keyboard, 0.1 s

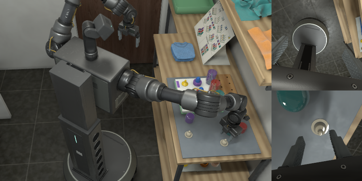R 524 1384 854, 0 100 0, 56 0 -83, 50. L -16 1172 1375, 0 100 0, 85 0 -52, 110. Base. Camera 1458, 2 76 64, 100 -2 0

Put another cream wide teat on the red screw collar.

-
